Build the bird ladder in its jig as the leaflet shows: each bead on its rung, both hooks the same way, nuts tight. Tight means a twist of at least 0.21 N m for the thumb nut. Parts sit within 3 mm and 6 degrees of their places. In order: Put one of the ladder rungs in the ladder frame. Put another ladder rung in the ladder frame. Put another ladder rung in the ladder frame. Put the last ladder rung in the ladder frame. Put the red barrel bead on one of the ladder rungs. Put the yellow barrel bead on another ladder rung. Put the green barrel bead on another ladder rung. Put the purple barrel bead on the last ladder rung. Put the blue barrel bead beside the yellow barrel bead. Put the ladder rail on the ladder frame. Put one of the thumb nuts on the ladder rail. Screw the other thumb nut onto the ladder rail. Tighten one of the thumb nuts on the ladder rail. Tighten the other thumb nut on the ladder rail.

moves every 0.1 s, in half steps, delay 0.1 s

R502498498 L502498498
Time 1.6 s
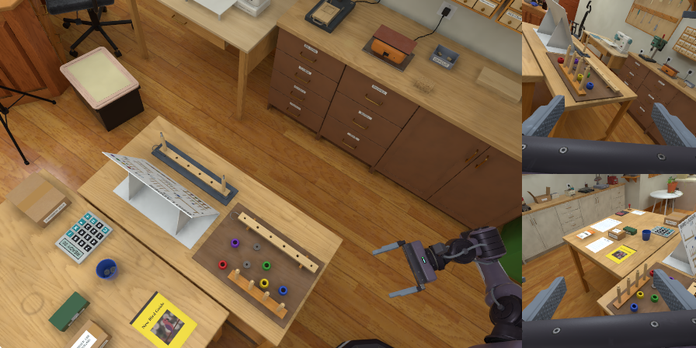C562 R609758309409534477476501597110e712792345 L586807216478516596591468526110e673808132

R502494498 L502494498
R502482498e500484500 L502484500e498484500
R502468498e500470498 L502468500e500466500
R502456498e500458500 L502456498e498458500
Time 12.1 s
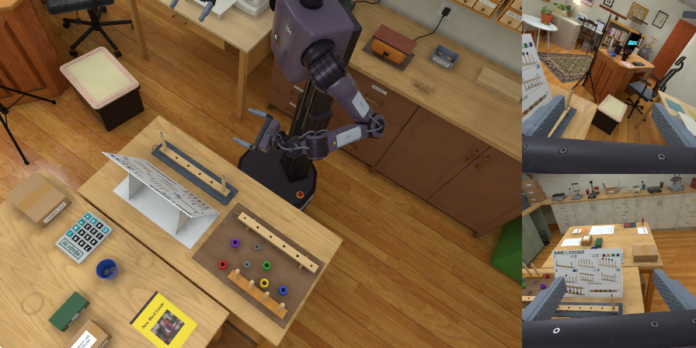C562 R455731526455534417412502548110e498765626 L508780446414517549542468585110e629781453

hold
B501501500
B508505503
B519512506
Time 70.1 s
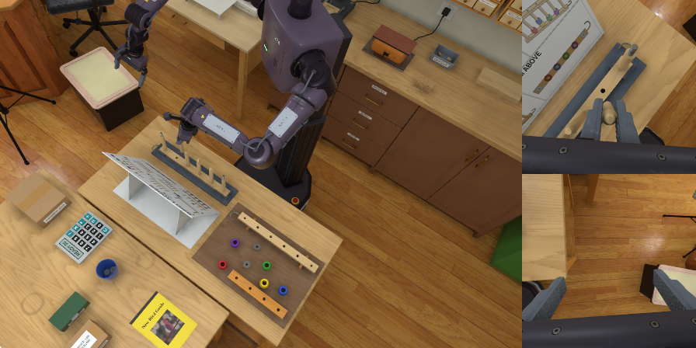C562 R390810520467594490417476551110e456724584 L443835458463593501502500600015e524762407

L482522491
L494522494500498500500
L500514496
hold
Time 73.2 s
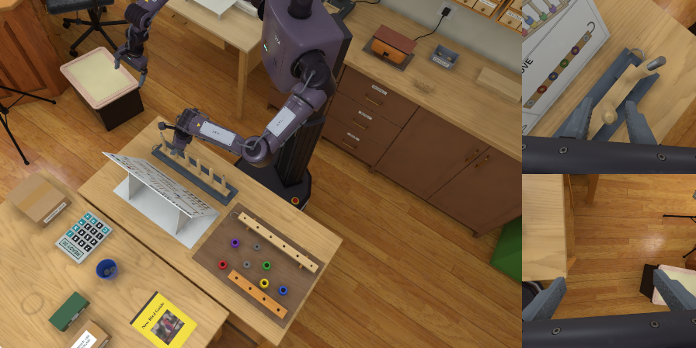C562 R390810520467594490417476551110e456724584 L439844456462593500501500600040e524765409

L502434500
L508416496500500500507
L527416481500498500500
L551432464500496500500
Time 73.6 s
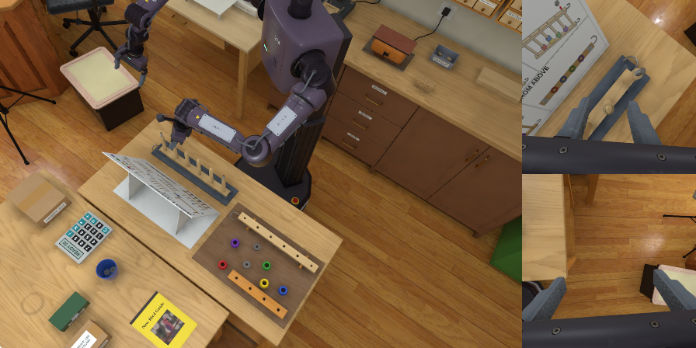C562 R390810520467594490417476551110e456724584 L441828455462592500500500600047e524760405

L572460448500494500500
L588486437500494500500
L594498433500494498500
L594498433502494500500
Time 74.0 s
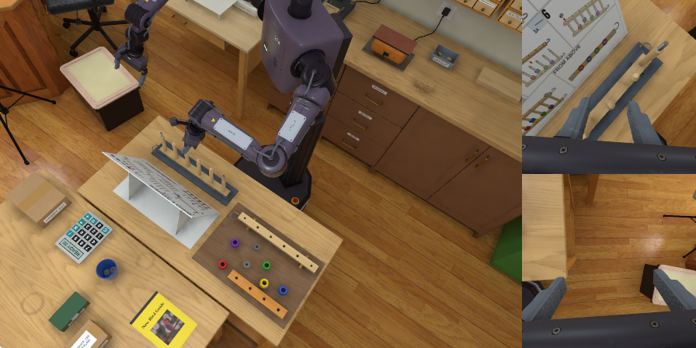C562 R390809520467594490417476551110e456724584 L456822444462592498496500600047e535757396

L592498435500494500500
L592498437500494500500
L590498437500494500500
L592498435500492500500
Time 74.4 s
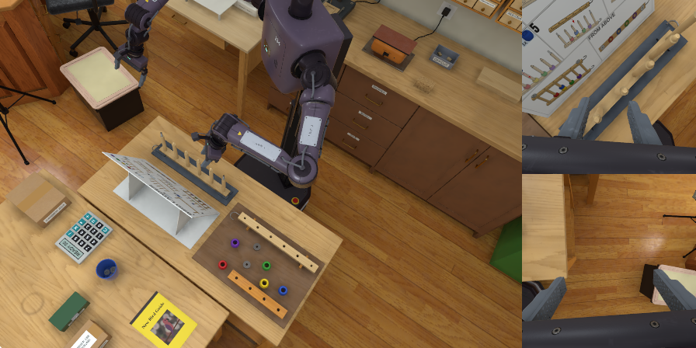C562 R390809520467594490417476551110e456724584 L478822428461592496491500600047e564751384

L590498435500492500500
L586500431500494500500
L571508420500494502500
L553516410500494504500
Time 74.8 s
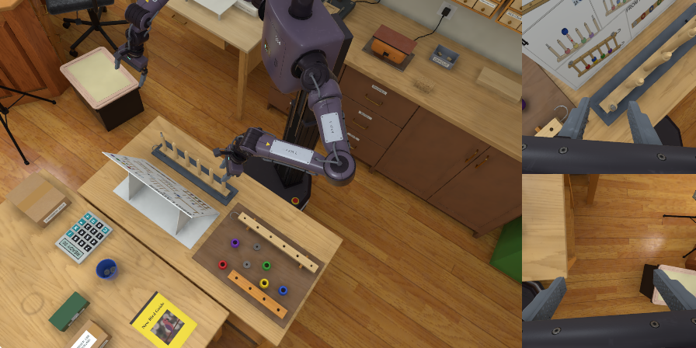C562 R391809519467594490417476551110e456724584 L495822414461592495486500599047e583741383

L531522401500496506500
L512528398500496506500
L500532396498494506500
L494534396498494506500
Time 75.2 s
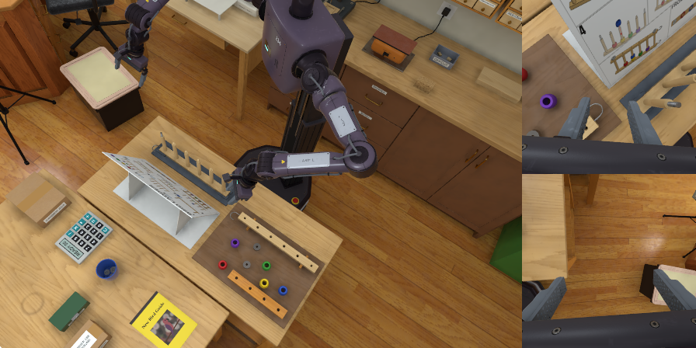C562 R391809519467594490417476551110e456724584 L500829389457590492482500598047e596731386

L494534398498496506500
L494532398498496508500
L495530400498496508500
L496530398498496506500
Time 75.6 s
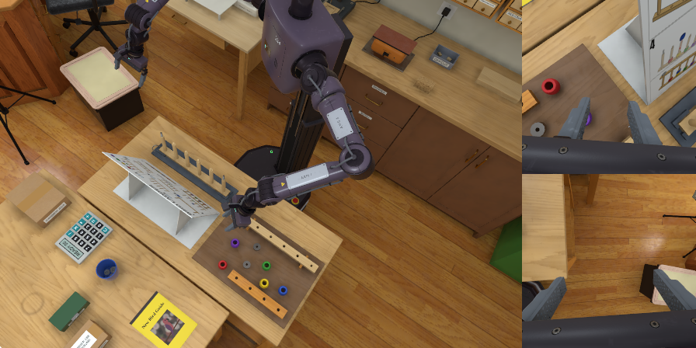C562 R390809519467594490417476551110e456724584 L498836368454588490479500598047e594733385

L491532400498494506500
L491532402498494506500
L495536416498496506500e458536497
L498538434498498506500
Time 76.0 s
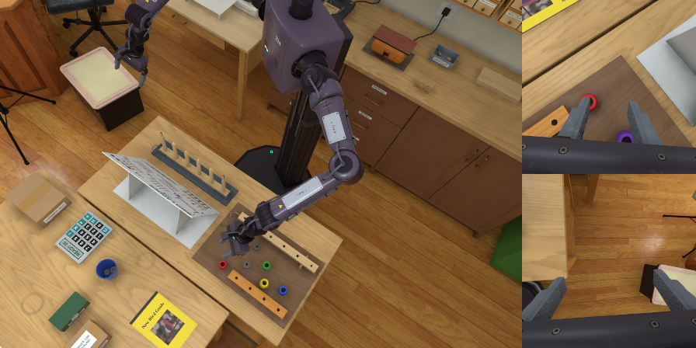C562 R390809519467594490417476551110e456724584 L496845344450586488476500597047e586742384

L497536462498498504500
L500534486
L502518498
hold
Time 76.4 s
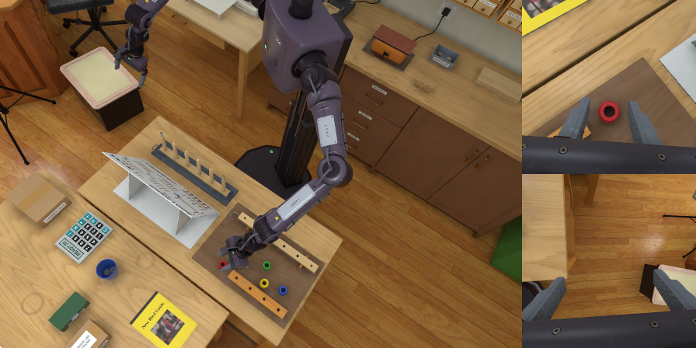C562 R391809519467594490417476551110e456724584 L496852338449585487475500597047e581747384

hold
hold
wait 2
L498496504
L498496506
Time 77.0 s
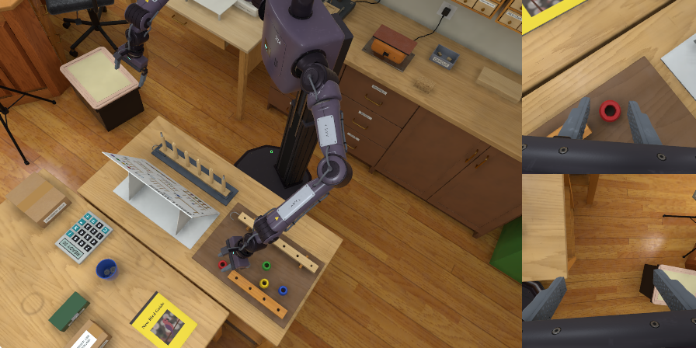C562 R391809519467594490417476551110e456724584 L496852338449585487475500597047e581747384

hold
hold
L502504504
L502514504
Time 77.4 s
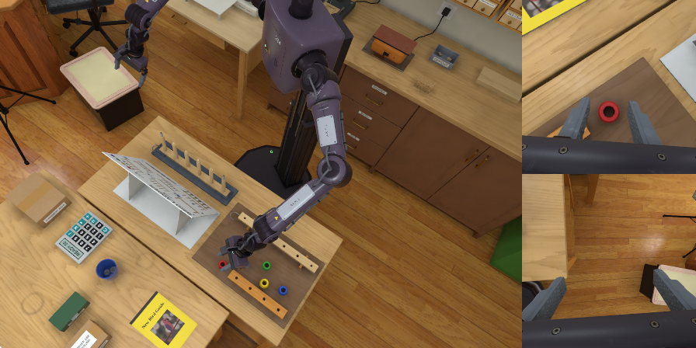C562 R391809519467594490417476551110e456724584 L495852338449585487475500597047e581747384

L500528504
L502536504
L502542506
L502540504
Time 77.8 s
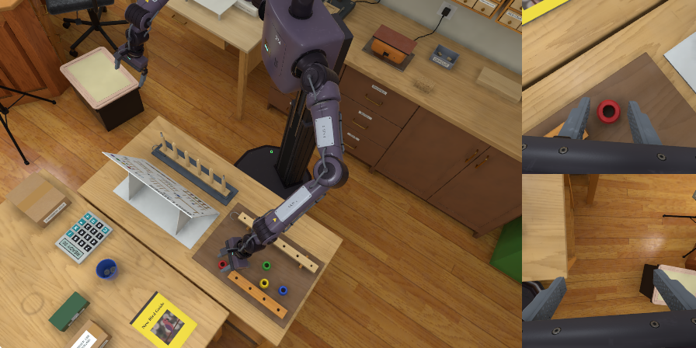C562 R391809519467594490417476551110e456724584 L495858339449585487475500597047e579751385

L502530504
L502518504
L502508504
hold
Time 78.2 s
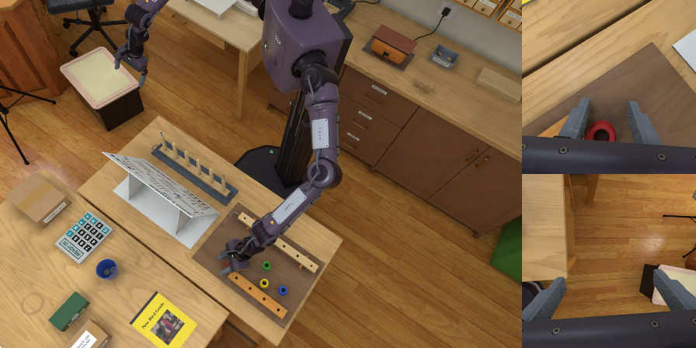C562 R390809519467594490417476551110e456724584 L495865339449585487475500597047e575755386

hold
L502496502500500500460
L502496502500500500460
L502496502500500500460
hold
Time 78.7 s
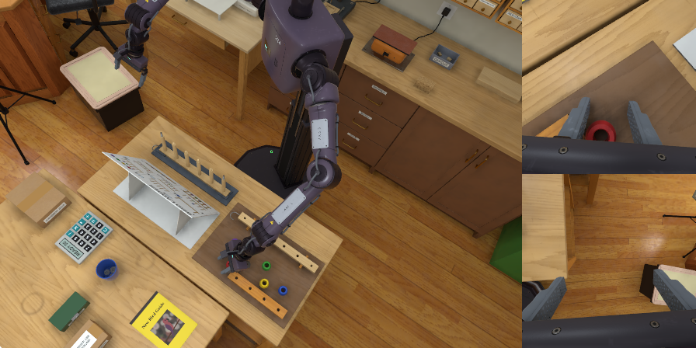C562 R391809519467594490417476551110e456724584 L495865339449585487475500597039e575756386

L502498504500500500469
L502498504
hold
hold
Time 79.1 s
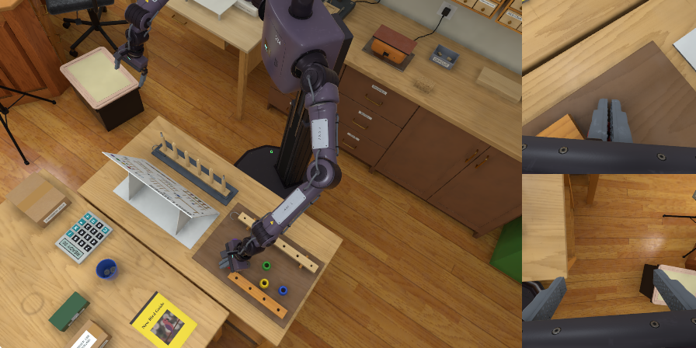C562 R391809519467594490417476551110e456724584 L495865339449585487475500597000e575756386

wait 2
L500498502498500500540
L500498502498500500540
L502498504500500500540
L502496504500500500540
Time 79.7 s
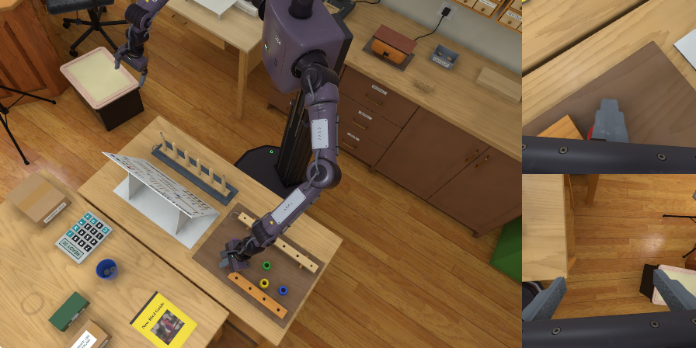C562 R391809519467594490417476551110e456724584 L495865339449585487475500597000e575756386

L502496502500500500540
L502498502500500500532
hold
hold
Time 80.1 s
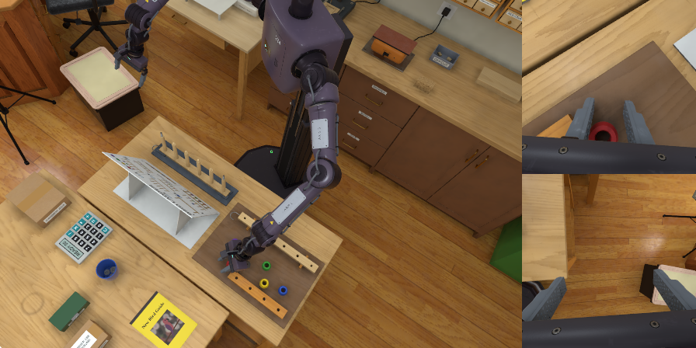C562 R391809519467594490417476551110e456724584 L495865339449585487475500597047e575756386

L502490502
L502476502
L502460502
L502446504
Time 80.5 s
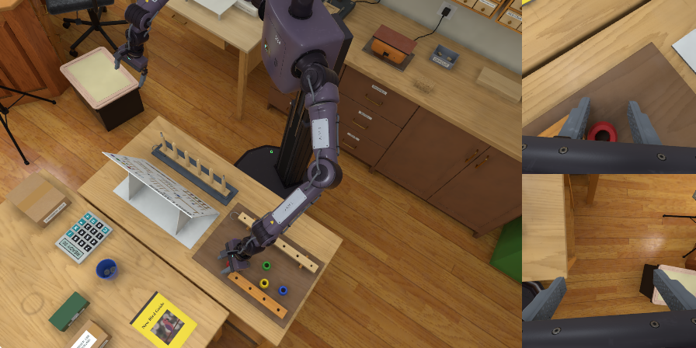C562 R390809519467594490417476551110e456724584 L495863339449585487475500597047e576754386

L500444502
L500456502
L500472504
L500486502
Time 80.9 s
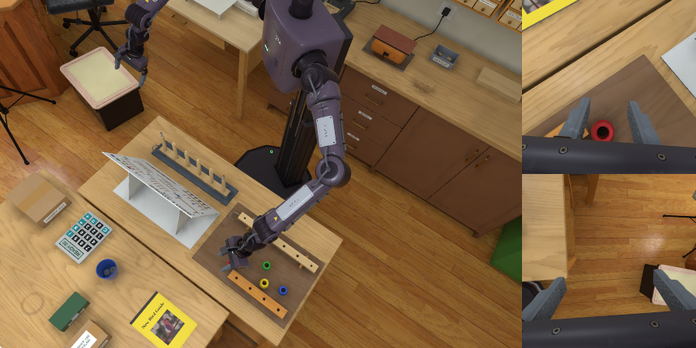C562 R391809519467594490417476551110e456724584 L495852339449585487475500597047e581747384

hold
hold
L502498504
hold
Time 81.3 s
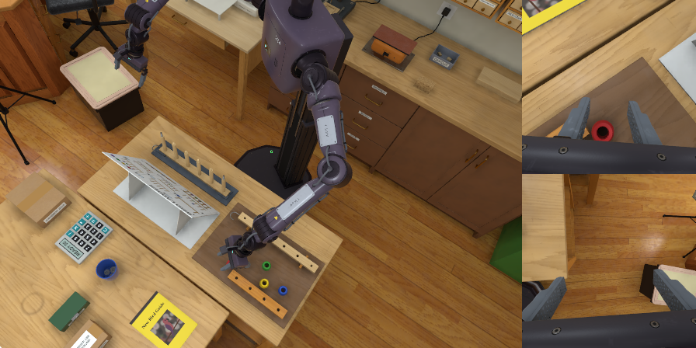C562 R391809519467594490417476551110e456724584 L495852339449585487475500597047e581747384

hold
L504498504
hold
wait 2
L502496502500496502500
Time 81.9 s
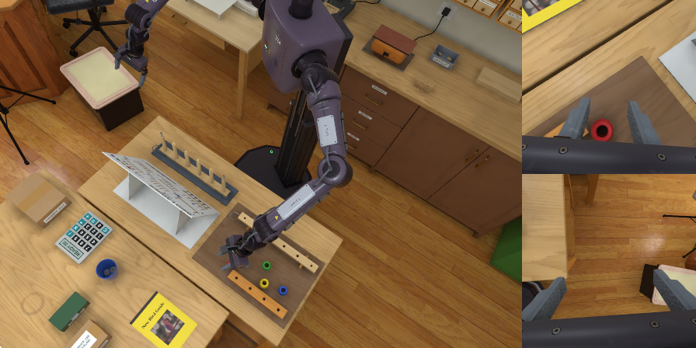C562 R391809519467594490417476551110e456724584 L496852339449585487475500597047e581747384

L504498502500490502500
L506500502500484500500
L508500502500476500500
L508500502498468500500
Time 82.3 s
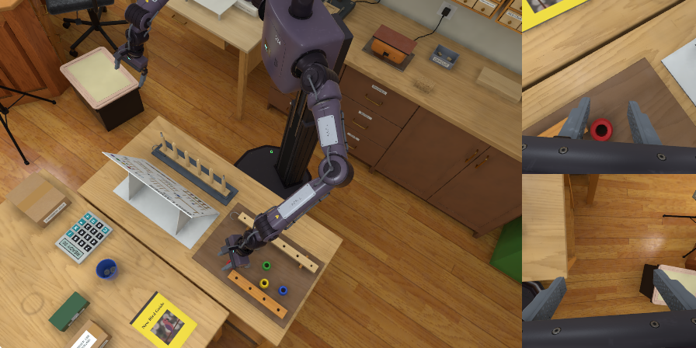C562 R391809519467594490417476551110e456724584 L496852339450585482466499594047e583747384

L508500500498464500500
L510502500500464500500
L512502502500462500500
L510502502500462500500
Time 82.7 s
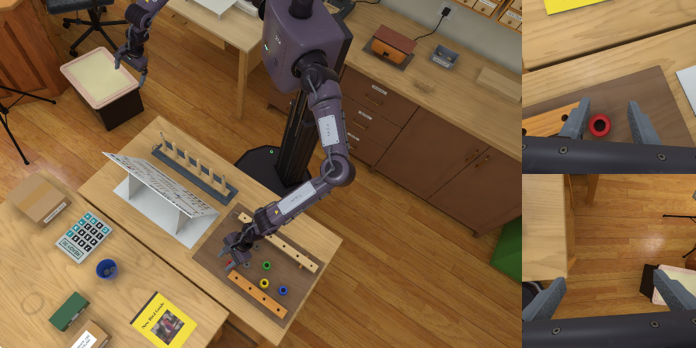C562 R391809519467594490417476551110e456724584 L498853339456585471445500583047e584747384

L510502502500464500500
L512502502500464500500
L512502502500462500500
L512502502500462500500
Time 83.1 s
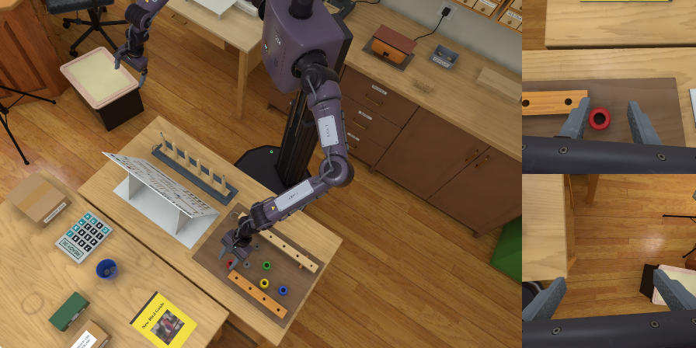C562 R391809519467594490417476551110e456724584 L500854338467585459421499561047e582749385

L512502502498464498500
L512502502498464498500
L510502504500462500500
L512502504500464500500
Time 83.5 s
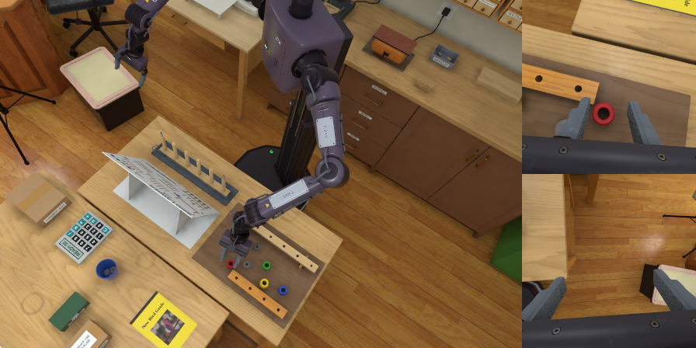C562 R391809519467594490417476551110e456724584 L502855339479585451408500540047e580751385

L512506504500468500500e470518503
L510528502500478500500
L504546502500490500500
L504544502500496500500
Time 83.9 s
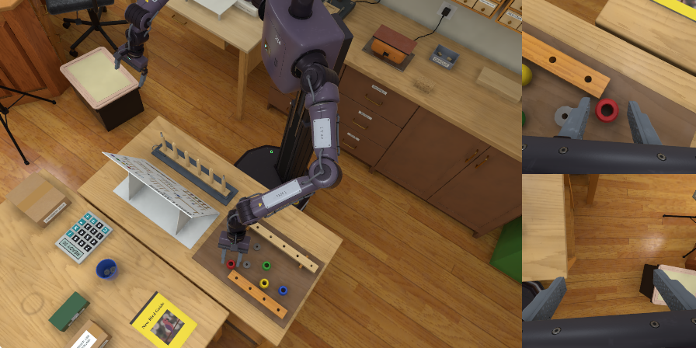C562 R390809519467594490417476551110e456724584 L504860339491585448401500517047e574757387

L502528502
L502512502
L502502504
hold
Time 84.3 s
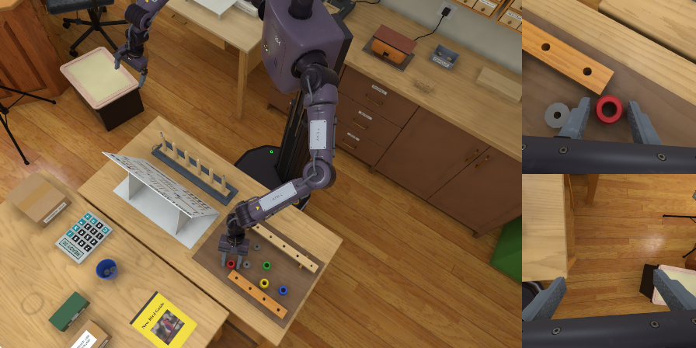C562 R391809519467594490417476551110e456724584 L504865339491585448401500516047e572759388

L502498502498500500460
L502498502498500500460
L502498502500500500460
hold
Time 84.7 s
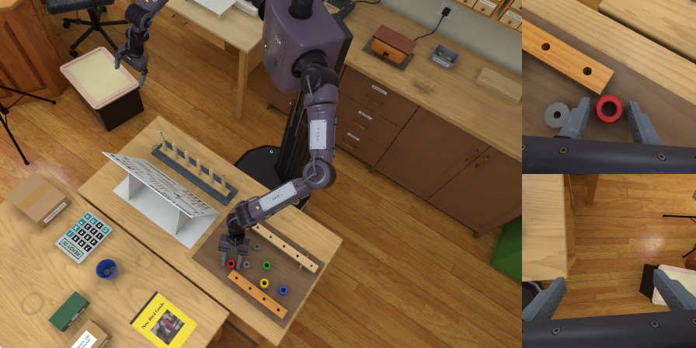C562 R391809519467594490417476551110e456724584 L504865339491585447401500516047e572759388

hold
L502498502500500500465
hold
hold
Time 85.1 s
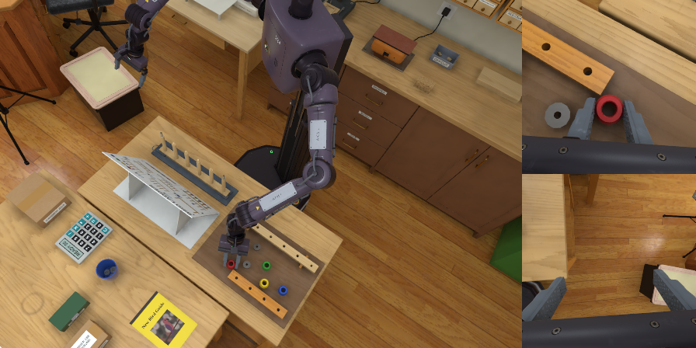C562 R391809519467594490417476551110e456724584 L505865339491585448401500516034e572759388

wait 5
L500498500
hold
hold
hold
L500480502
L502460506
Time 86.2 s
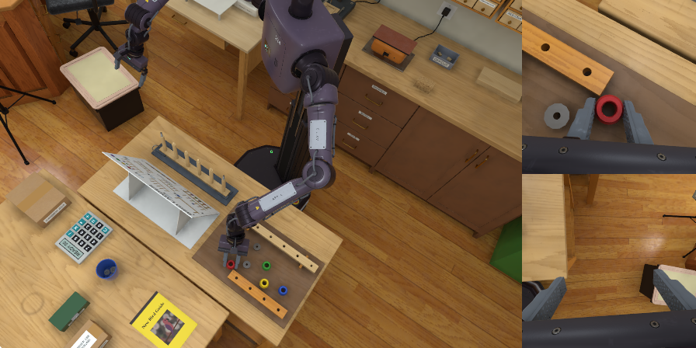C562 R390809519467594490417476551110e456724584 L504865339491585448401500516034e573759387

L501440520500504500500
L501428542502508500500
L502432570506512498500
L499446592506516498500
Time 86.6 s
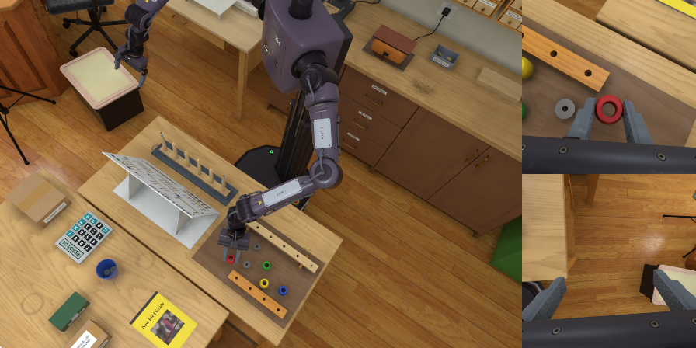C562 R391809519467594490417476551110e456724584 L504852345489585449402500520034e580751385

L498454602506516498500
L498454604508518496500
L500454604508518496500
L500456604508518496500
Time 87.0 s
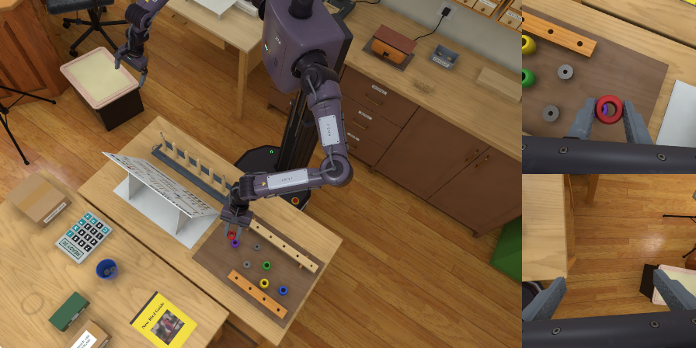C562 R391809519467594490417476551110e456724584 L504843364485588455405500532034e583747384

L500456606508518496500
L500454606506518496500
L498456606506518496500
L499458600506516496500
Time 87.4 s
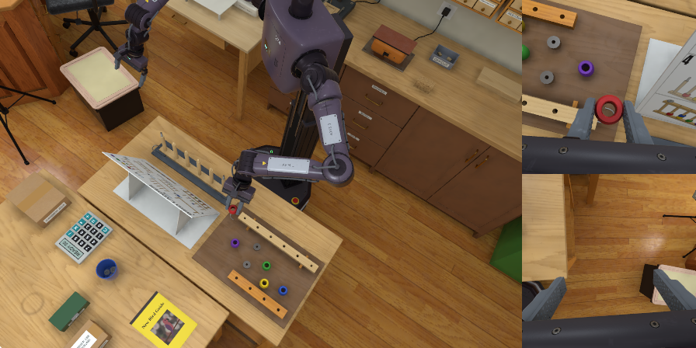C562 R391809519467594490417476551110e456724584 L504833387481590461410500544034e583746384

L495468578504512498500e458516499
L490478558502508500500e452508498
L486484550500506500500e440496496
L486484548500506498500e430476492
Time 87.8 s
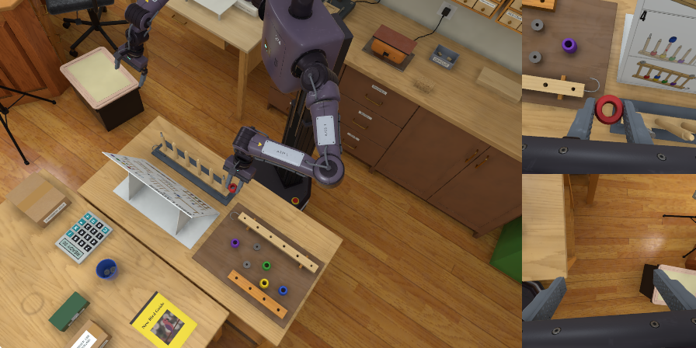C562 R390809520467594490417476551110e456724584 L502826404478591466415499553034e576748384

L478486549498506500500e414458493
L464490551496504504500e394452504
L454490550492502506500e375452518
L448492546490502506500e373454534
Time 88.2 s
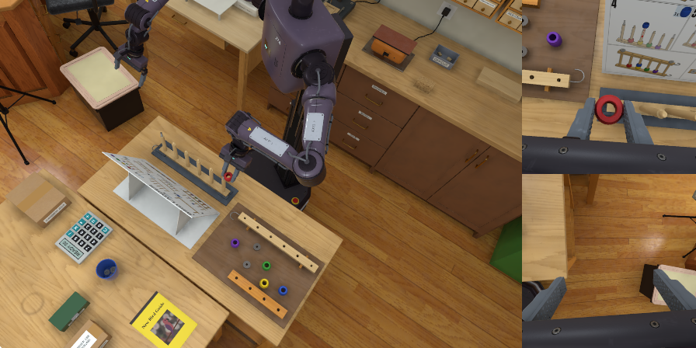C562 R391809519467594490417476551110e456724584 L497823414476591466417499556034e557740383

L444496544490502506500e380458542
L449500538490500506500e398472549
Re498502492 L459502531492500506500e424484543
L473512523496500504500e445488534
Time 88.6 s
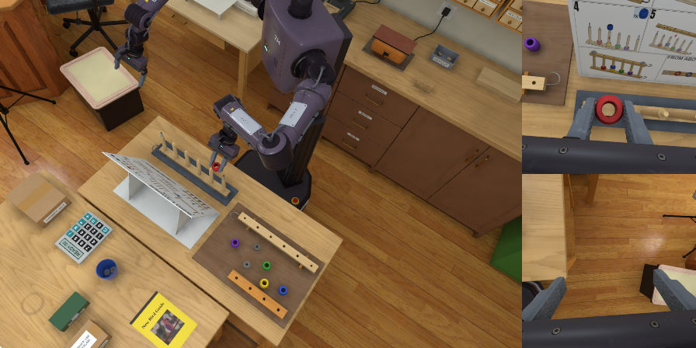C562 R390809520467594490417476551110e456724584 L483822424472586458418500557034e528731394

L486524514498500502500e463494529
L492528508498500502500e469494525
L500528502e481498517
L502518500
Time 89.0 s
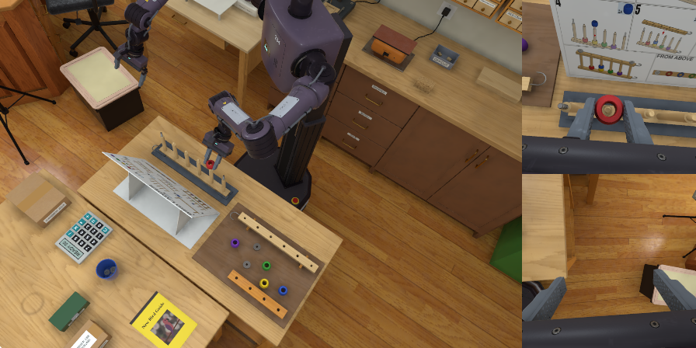C562 R390809520467594490417476551110e456724584 L480827427470585456418501557034e522730399

hold
hold
hold
hold
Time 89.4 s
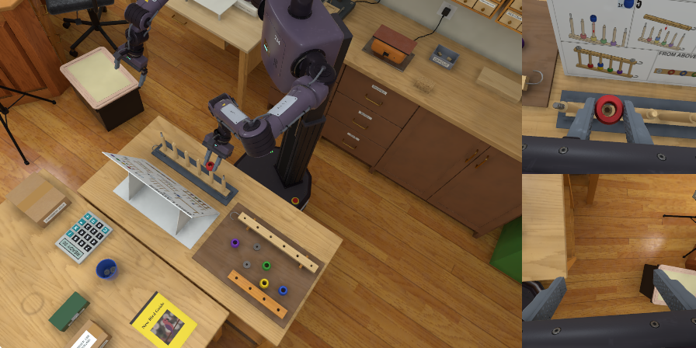C562 R390809520467594490417476551110e456724584 L480830427470585456418500557034e521730400

hold
hold
L504500498
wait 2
L504504500
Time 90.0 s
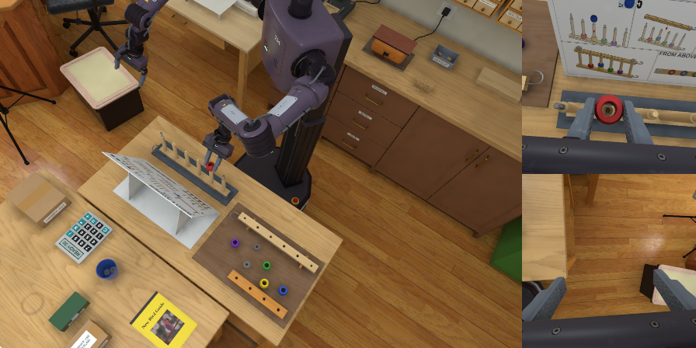C562 R390809520467594490417476551110e456724584 L480830427470585456418500557034e521730399

L504510500
L502512498
L502512498
L504514500
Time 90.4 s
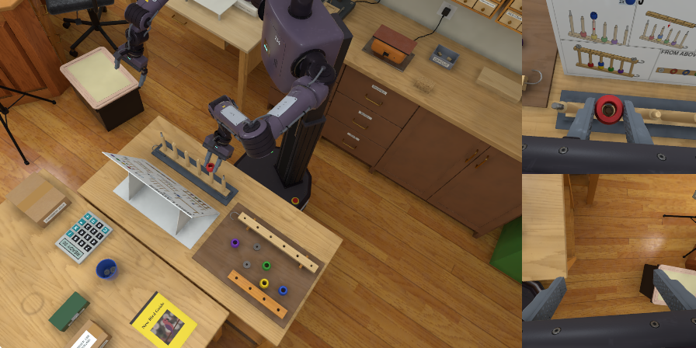C562 R390809520467594490417476551110e456724584 L480832427470585456418500557034e521732400

L504516500
L502518500
L502524500
L502540500
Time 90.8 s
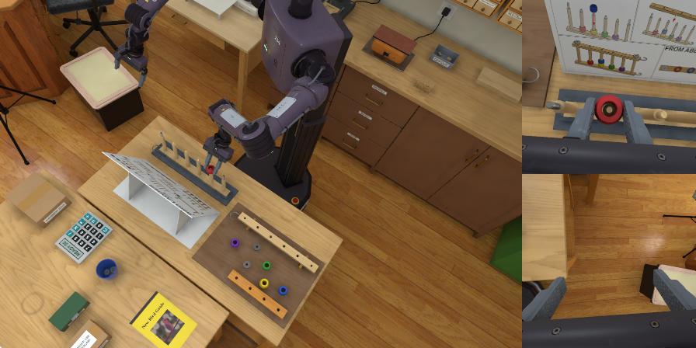C562 R390809520467594490417476551110e456724584 L480836427470585456418500557034e521733400

L502558502
L504572500
L504574500e506552504
L504564500e510548502
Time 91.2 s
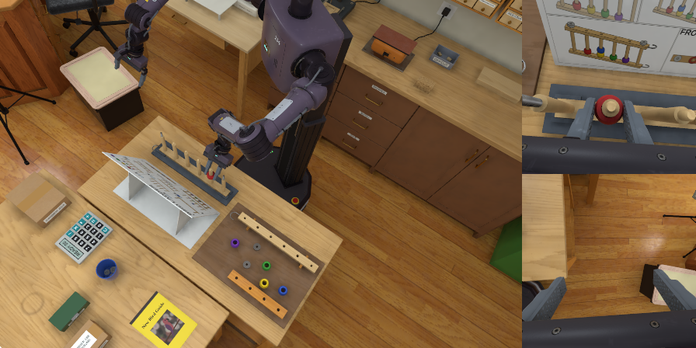C562 R390809520467594490417476551110e456724584 L480850427470585456418501557034e519741402

L504552500e502532508
L502538502
L502522500500502500511
L502510500
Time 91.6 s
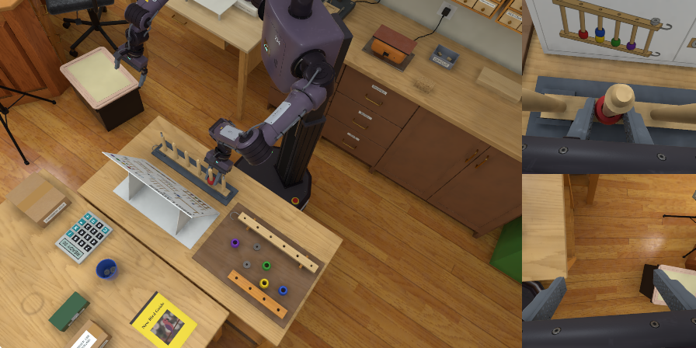C562 R390809520467594490417476551110e456724584 L480861427470585456418501557034e520749404

L502502500502500502500
hold
L502498498500500500500
L502498500
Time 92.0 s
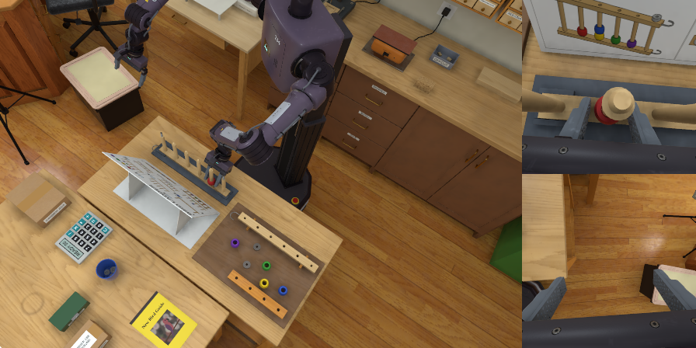C562 R390809520467594490417476551110e456724584 L480862427470585457418500557045e520749404

hold
hold
L508484506500500500503
L514468514
